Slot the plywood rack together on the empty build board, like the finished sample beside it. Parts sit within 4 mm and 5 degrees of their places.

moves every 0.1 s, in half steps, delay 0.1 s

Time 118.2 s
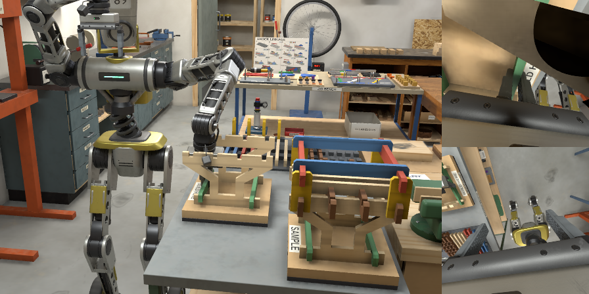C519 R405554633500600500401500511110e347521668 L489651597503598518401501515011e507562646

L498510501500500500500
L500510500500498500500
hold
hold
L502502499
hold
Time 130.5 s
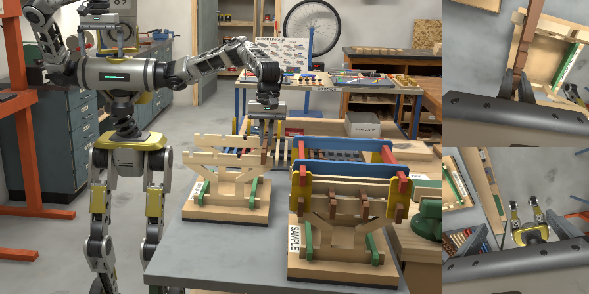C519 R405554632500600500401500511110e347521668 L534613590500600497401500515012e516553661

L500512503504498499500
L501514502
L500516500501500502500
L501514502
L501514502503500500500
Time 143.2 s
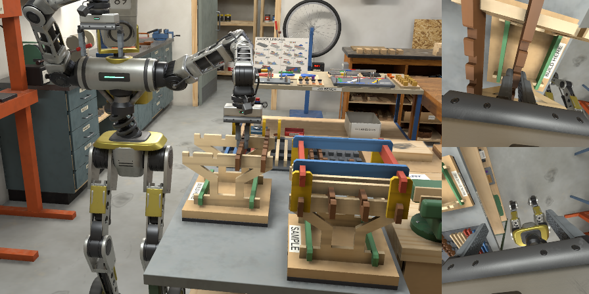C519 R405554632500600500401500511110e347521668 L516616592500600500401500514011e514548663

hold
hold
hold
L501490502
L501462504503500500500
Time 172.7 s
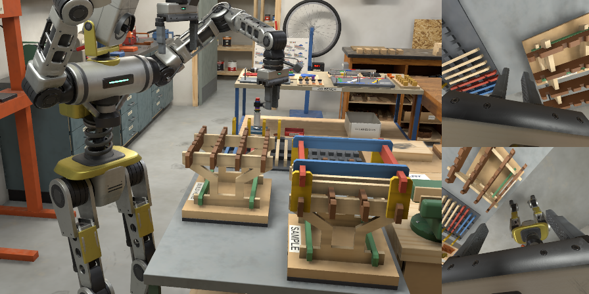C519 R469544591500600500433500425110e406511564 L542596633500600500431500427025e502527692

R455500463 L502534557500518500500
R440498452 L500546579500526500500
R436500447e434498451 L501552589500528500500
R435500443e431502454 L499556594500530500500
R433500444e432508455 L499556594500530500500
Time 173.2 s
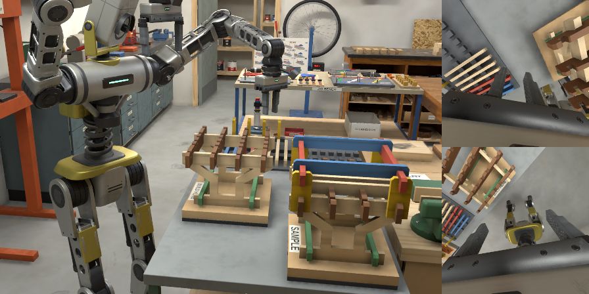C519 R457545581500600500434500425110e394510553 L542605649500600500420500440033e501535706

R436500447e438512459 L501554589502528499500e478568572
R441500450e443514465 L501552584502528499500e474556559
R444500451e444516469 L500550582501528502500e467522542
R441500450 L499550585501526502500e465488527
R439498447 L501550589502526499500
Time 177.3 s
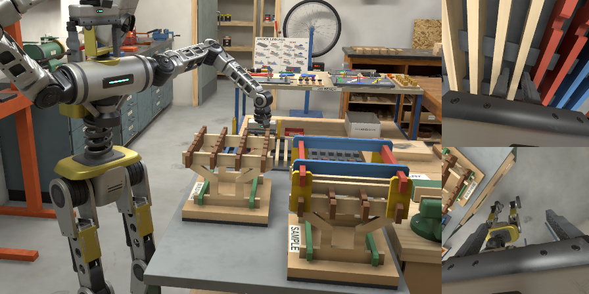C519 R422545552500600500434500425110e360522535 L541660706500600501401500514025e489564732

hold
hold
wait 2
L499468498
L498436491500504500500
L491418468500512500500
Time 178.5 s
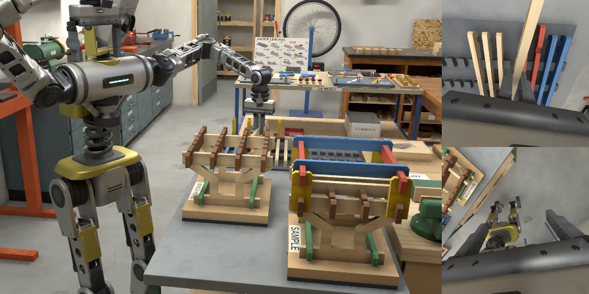C519 R422545552500600500434500425110e360522535 L536631686500600501407500537011e485559734

L479428420498528501500
L479426420500528500500
L480428422500528500500
L479430420500528500500
L478436416498530501500
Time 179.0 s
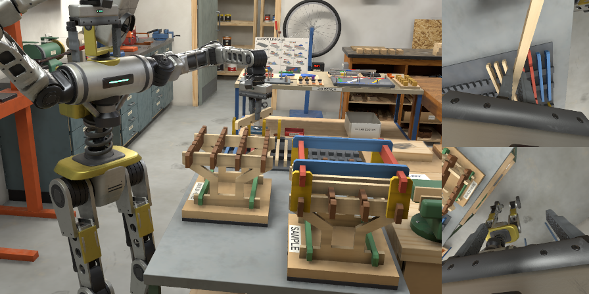C519 R422545552500600500434500425110e360522535 L530613667500600500419500559011e493566730

L477446412500530500500
L474470403501534502500e571544407
L472490397501536502500e561526405
L471498393500538500500e551504409
Re497496505 L471500393498538501500e540488412
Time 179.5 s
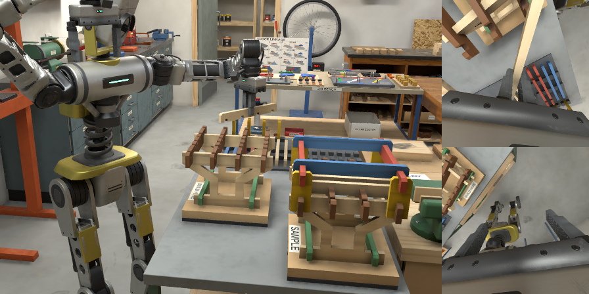C519 R422545552500600500433500425110e360523535 L522604638500600501445499583011e513578703

L471498393498538501500e535476412
L471498393497538500500e528466413
Re500498500 L471498393499538498500e519462412
L469498394500538500500e512456410
L471500396500538500500e504452407
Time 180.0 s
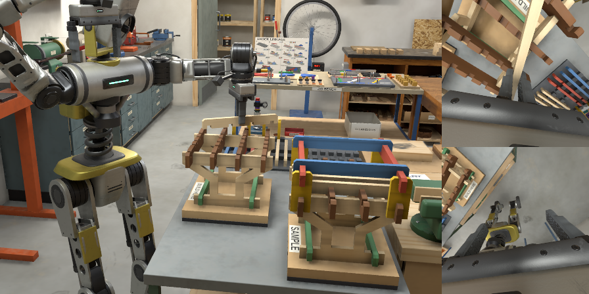C519 R422544552500600500434500425110e360522536 L515603612500600501475499597011e519571683

L472500394497538500500e497466405
L472500394497538500500e490484400
L473502399498536501500
L480510422498526501500
L487520451499516498500
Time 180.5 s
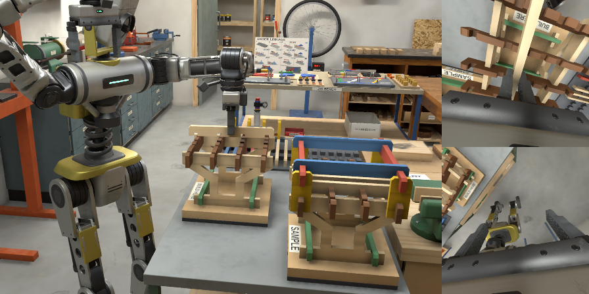C519 R422545552500600500434500425110e359522535 L506604582500600501511499599011e516564652

L494516478499508498500
hold
hold
hold
L500504500
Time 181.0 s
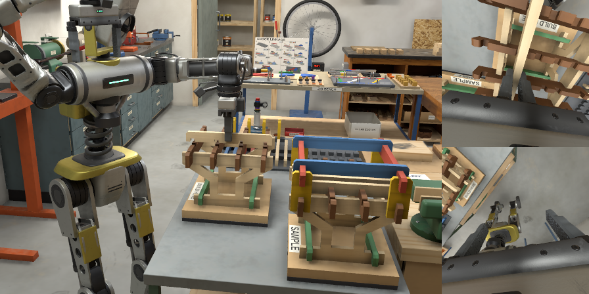C519 R422545552500600500434500425110e359522535 L506606579501600500514500599011e515565649

L500508500498500501500
L501510502
L501510502
L500510500
L500510500
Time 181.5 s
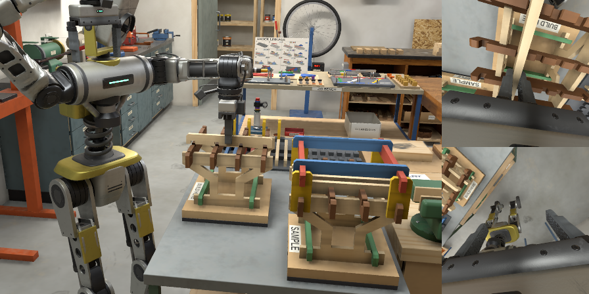C519 R422545552500600500434500425110e359522535 L506608580500600499514501599011e516566650

L500510500
L500510500
L498510501
L498510501
L500512500
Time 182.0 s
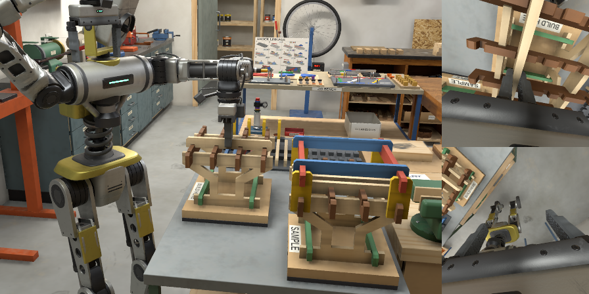C519 R422545552500600500434500425110e359522535 L505611580501600499514501599011e516567650

L500512500501500502500
L502514499
L503516500
L500514500
L500512500
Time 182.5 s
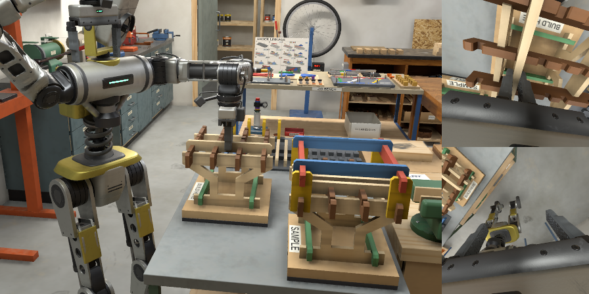C519 R421545552500600500434500425110e359522535 L506613580500600500514500599011e516569650

L500510500
hold
hold
R502500499 L502500499
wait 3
L500500500
hold
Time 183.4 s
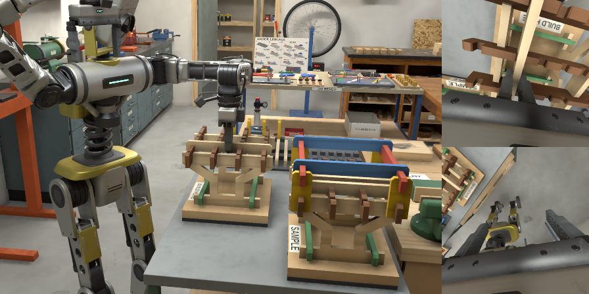C519 R422544552500600500434500425110e359522535 L506613580500600500514500599011e516569650

hold
hold
L500500500500500500514
hold
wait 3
L500484500
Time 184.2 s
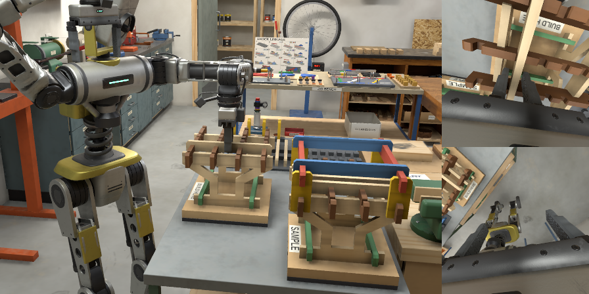C519 R422545552500600500434500425110e359522535 L506613580500600500514500599025e516569650

L501460502500500500508
L507452523498492501500
L517462557500482500500
L527480583500474500500
L530494596500468500500
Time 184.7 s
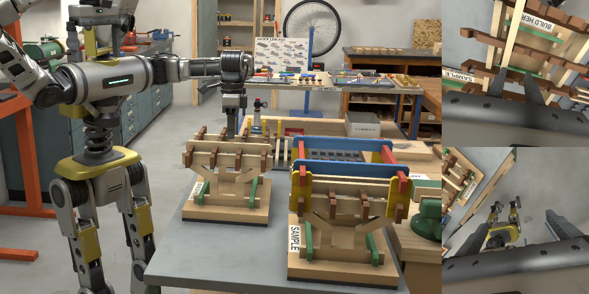C519 R422545552500600500434500425110e359522535 L509604590500600499502501600033e518566660

L531504600500466500500
L533506599501468502500e500502601
L533506599501468502500
L531506600500468500500
L531506600500468500500
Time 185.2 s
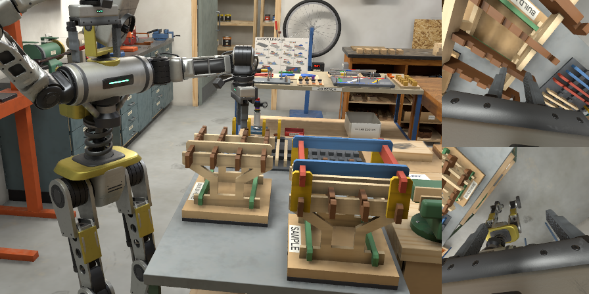C519 R422545552500600500433500425110e359522535 L517605615500600499474501597033e519567683

L533506599501468502500
L531512597501468502500
L530522596502468499500
L530532593502470499500
L529540591501470502500
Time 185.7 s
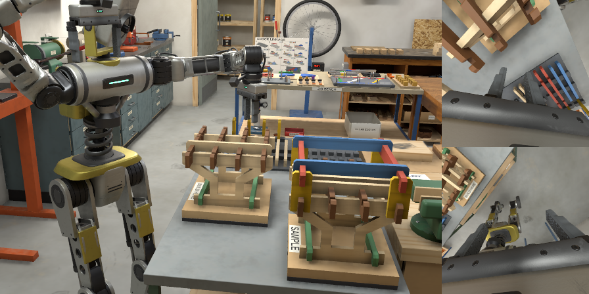C519 R422545552500600500434500425110e359522535 L526609642500600499446501584033e511570708

L529544591501470502500
L530546590500472500500
L529544589500472500500
L527544590502470499500
L527546590502470499500
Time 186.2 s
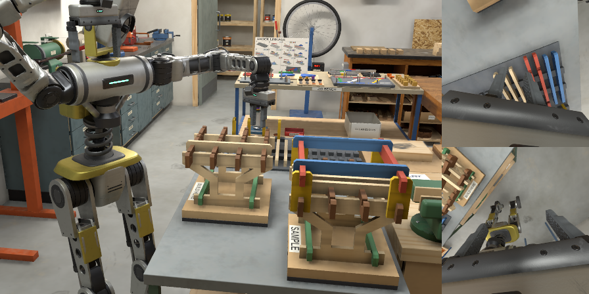C519 R422545552500600500434500425110e359522535 L535623669500600500423500564033e494571728

L529544589500472500500
L530544590500472500500e465498527
L530544590500470500500e470502523
L529544589500470500500
L527546590502470499500
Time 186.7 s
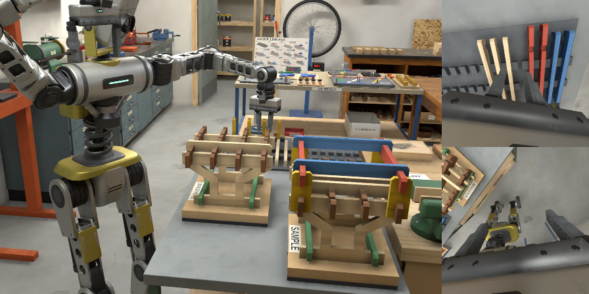C519 R422544552500600500434500425110e359522535 L543634691500600499410500543033e487571735

L527546590502470499500
L529544589500472500500
L525538578500476500500
L520530562502480499500
L511518538502486499500
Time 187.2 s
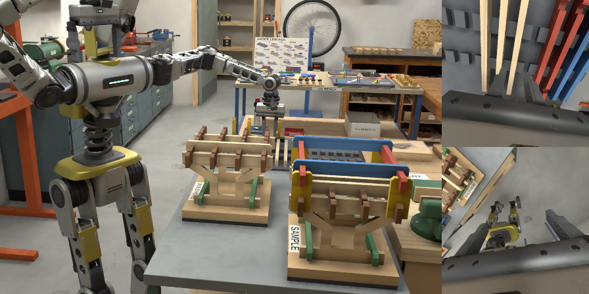C519 R422545552500600500434500425110e359522535 L550645714500600499402500518033e484570736

L505508515
hold
hold
L499500496500500500492
L497508479
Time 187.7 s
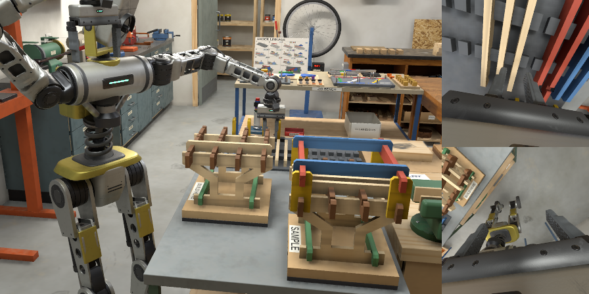C519 R422545552500600500434500425110e359522535 L551647717500600500401500514033e485570736

L496518461
L494524450500502500500
L494524450
L496530461
L498534476
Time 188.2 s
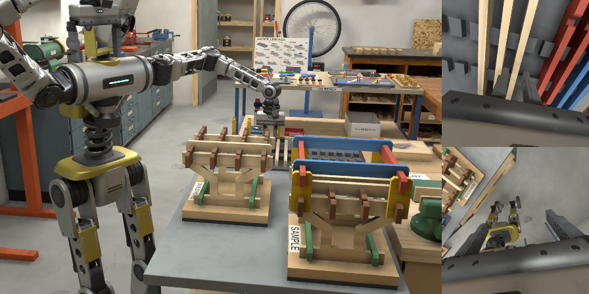C519 R422545552500600500434500425110e359522535 L550654706500600500401500515025e489571733

L499536490
L500532497
L500518500
hold
hold
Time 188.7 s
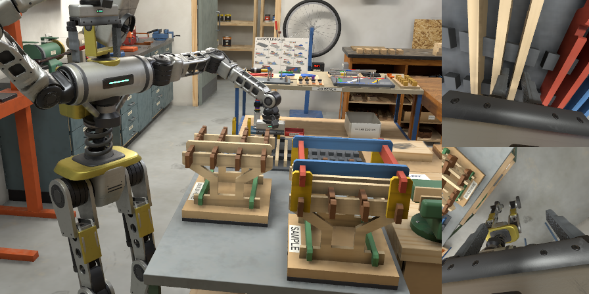C519 R422545552500600500434500425110e359522535 L550660704500600500401500515025e491572731

L500500500500500500475
L500500500
hold
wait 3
L499468498
L496438493500502500500
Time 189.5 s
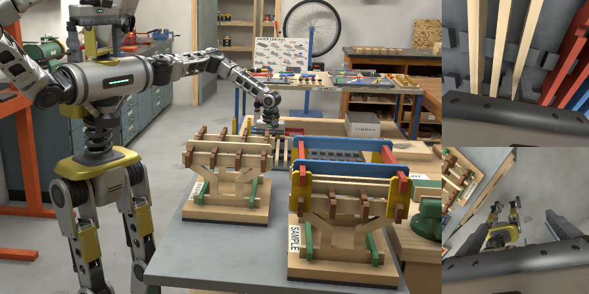C519 R422545552500600500434500425110e359522535 L549659704500600500401500515011e490571732

L489424469500512500500
L481422445500522500500e488500510
L475424429500528500500e495506504
L473428426500528500500
L471430424501530502500
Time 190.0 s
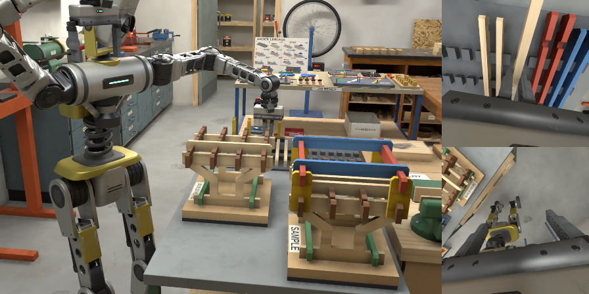C519 R422545552500600500433500425110e359522535 L546641694501600500404501528011e487571734

L473432423500530503500
L473432423498530501500
L473430423500530500500
L473430423500528500500
L473432423498528501500
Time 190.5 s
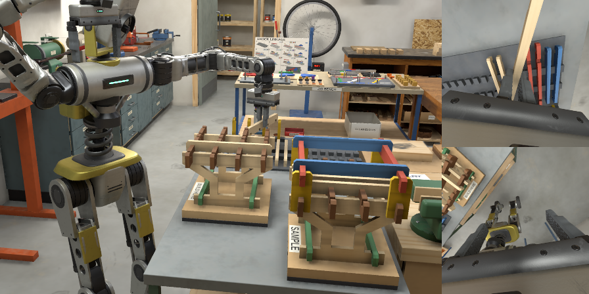C519 R422544552500600500434500425110e360522535 L538621673500600500416500554011e493571730

L473432423498530501500
L472436421500530500500
L471456414500532500500e547488438
L468478408500536500500e546484434
L467492407500538500500
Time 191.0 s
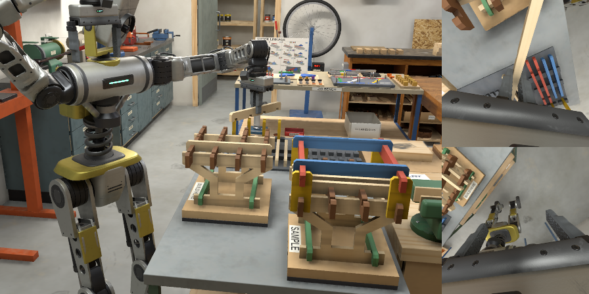C519 R422544552500600500434500425110e359522535 L529604649500600500437500578011e508569712

L466498405500538500500
L466500403498536501500
L467500404498536501500
L466500405500536500500
L466498405500536500500
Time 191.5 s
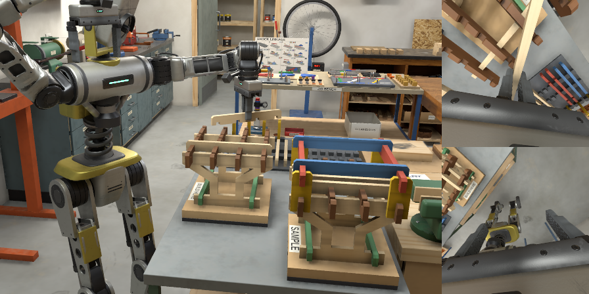C519 R422545552500600500434500425110e359522535 L519603623500600500469500595011e518567689

L466498405500536500500e514486409
L466498405497538500500
L467498404497538500500
L467502410500534500500
L475512432500526500500
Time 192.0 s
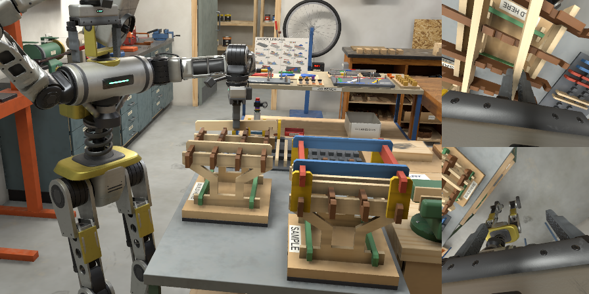C519 R422544552500600500434500425110e359522535 L510603597500600500504500600011e519565663

L486520459499516498500
L496514483
L499504496498502501500
hold
hold
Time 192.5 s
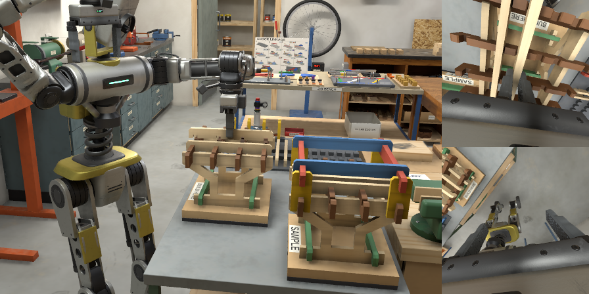C519 R422544552500600500434500425110e359522535 L507606589500600500514500599011e518566658

L500504500
L500508500
L500510500
L500510500
L500510500
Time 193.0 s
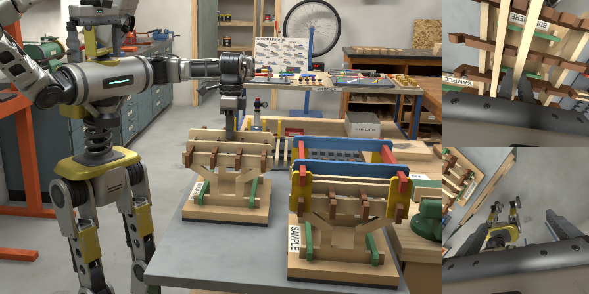C519 R422545552500600500434500425110e359522535 L507607589500600500514500599011e518567658

L500510500
L500508500
L500508500
L500510500
L498512501
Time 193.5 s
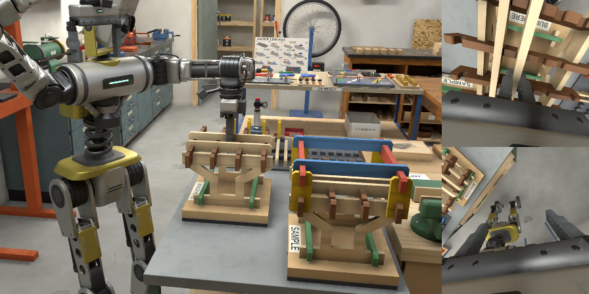C519 R422545552500600500434500425110e359522535 L507610589500600500514500599011e518568659

L498512501
L500510500
L503510500
L503512500
L503514500
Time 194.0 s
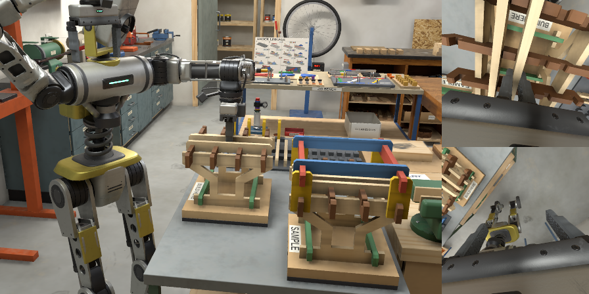C519 R421544552500600500434500425110e359522535 L506612589500600500514500599011e518570659

L500516500501500502500
hold
hold
hold
L503502500
L503494500
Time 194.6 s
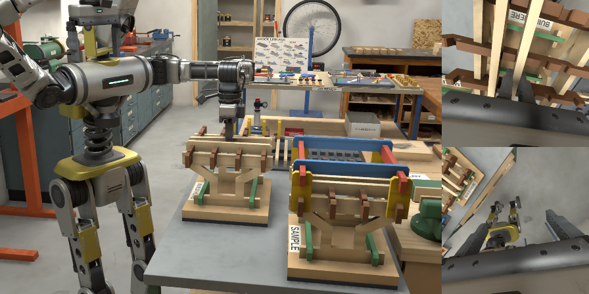C519 R421545552500600500434500425110e359522535 L506613589501600500514500599011e518570659

hold
L503500500
L503506500
L503510500500498500500
L503512500
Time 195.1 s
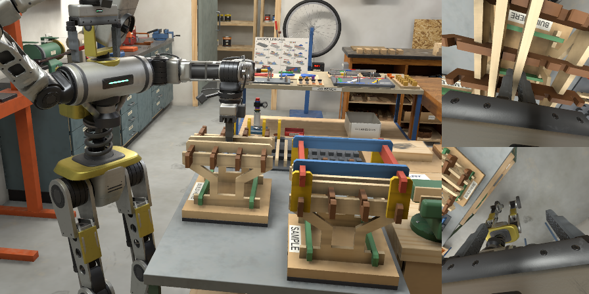C519 R421544552500600500434500425110e359522535 L506613589500600500514500599011e518570659

L503514500
L503514500501500502500
L500516500501502502500
hold
L503518500501500502500
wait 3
L502502499500500500500
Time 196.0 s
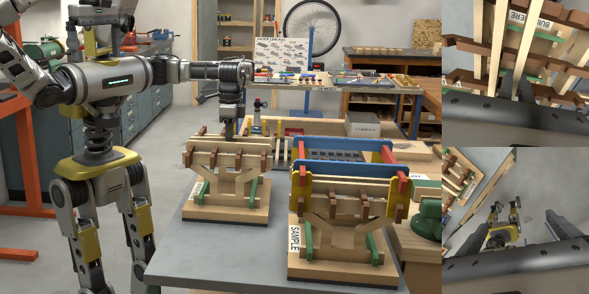C519 R421544552500600500434500425110e359522535 L506613589501600500514500599011e518570659

hold
hold
hold
L500500500
hold
hold
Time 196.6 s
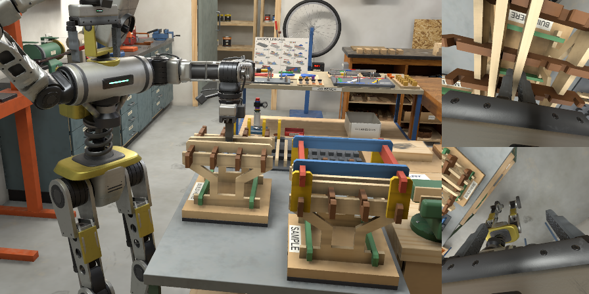C519 R422544552500600500434500425110e359522535 L506613589501600500514500599011e518570659

hold
L500500500500500500514
hold
hold
hold
L504498499
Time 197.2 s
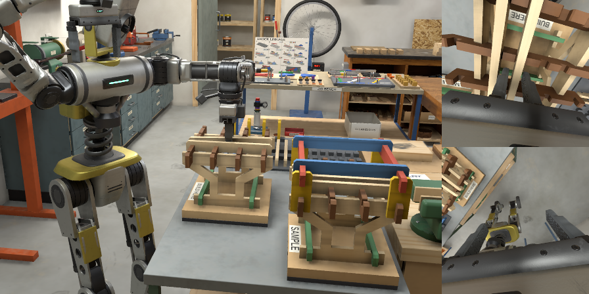C519 R422544552500600500434500425110e359522535 L506613589501600500514500599025e518570659

L519486497501500502500
L539472496
L560470493
L573474490
L569480491
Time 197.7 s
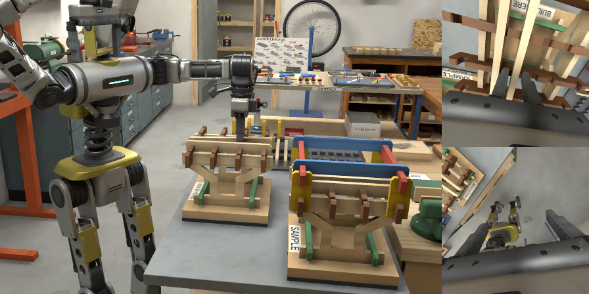C519 R422544552500600500434500425110e359522535 L519607587500600500514500599025e518568657

L554484493
L530492495
hold
hold
L500500500500498500475
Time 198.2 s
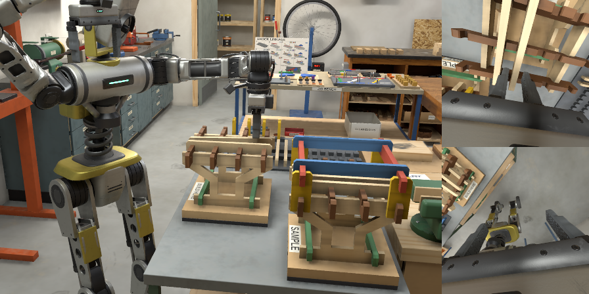C519 R422545552500600500434500425110e359522535 L526605586500600500514500599025e517566655

hold
hold
hold
L498502501
L500508500
L500512500
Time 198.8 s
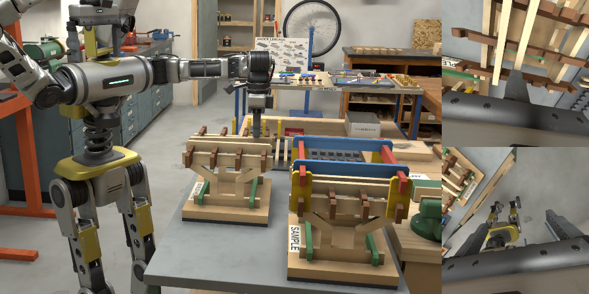C519 R422545552500600500434500425110e359522535 L526605586500600500513500599000e517566655

L500514500
L500516500
L500520500
L500512500
L498502501
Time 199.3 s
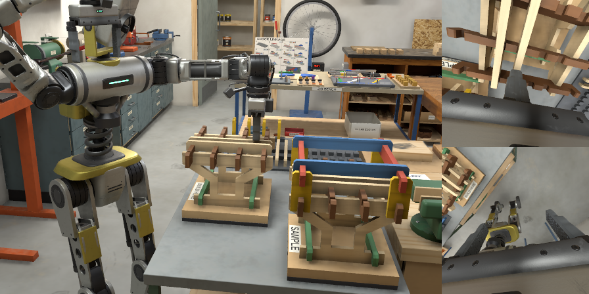C519 R422545552500600500434500425110e359522535 L526608586500600500513500599000e517568656

L500490500
L500468500
L500454500
L498470501
L500490500
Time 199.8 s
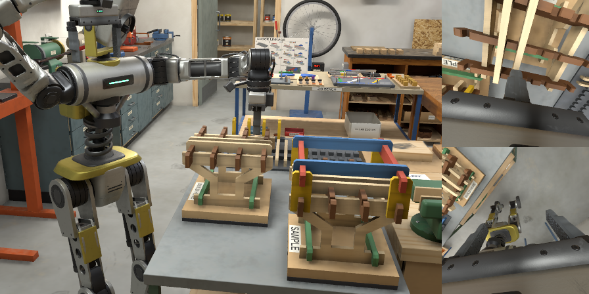C519 R422545552500600500434500425110e359522535 L526602586500600500513500599000e517565655

hold
hold
L506504529500490500533e506500532
L514506562500480500500e511500562
L522508587500472500500
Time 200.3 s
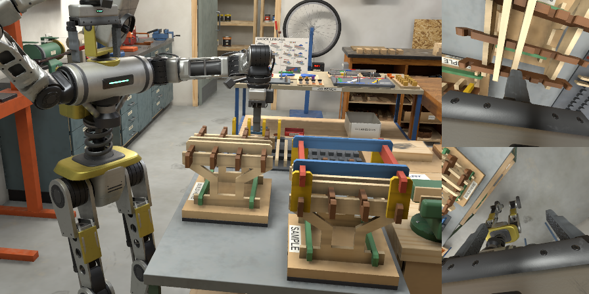C519 R422545552500600500434500425110e359522535 L526601588500600500511500599005e518565657

L524512598500466500500
L525512603500464500500
L526512604500464500500
L526510604500464500500
L524512604500464500500
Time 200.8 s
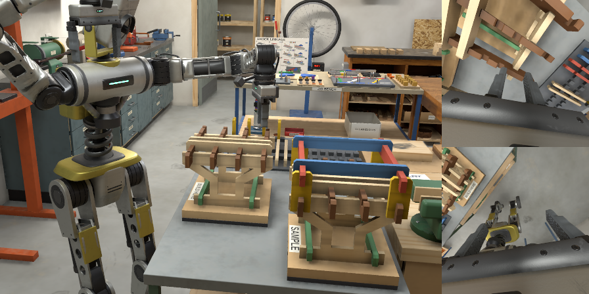C519 R422544552500600500434500425110e360522536 L534604617500600500476500597033e518569688

L524516604503466500500e475506585
L524520601503466500500e468500583
L526532597500466500500e466506577
L524542595500468500500
L523546594500468500500
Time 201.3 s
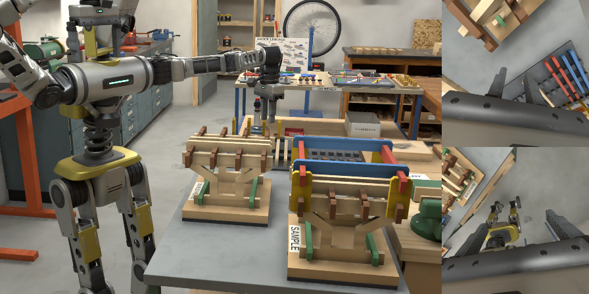C519 R422545552500600500433500425110e360522535 L541611645500600500446500584033e509571710

L522546592500468500500
L522546592501468502500
L523548594501468502500
L523548594502468499500
L523546594502468499500
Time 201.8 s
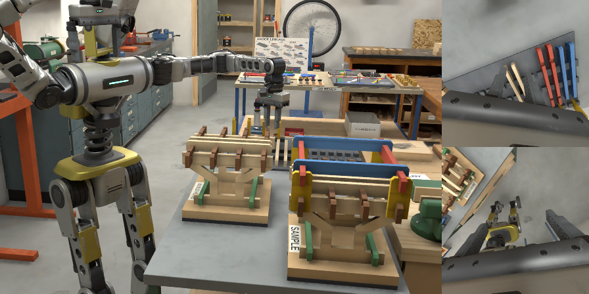C519 R422545552500600500434500425110e360522536 L547623668500600500425499566033e501572722

L523546594500468500500
L522548592500468500500
L522548592500468500500
L524546593500468500500
L524546593502468499500
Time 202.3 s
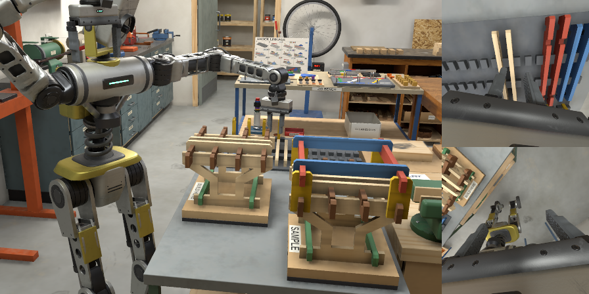C519 R422545552500600500434500425110e360522536 L553636693499600500408499540033e492571730

L522544590502470499500
L517538575502474499500
L513528555500480500500
L506514529
L502504509
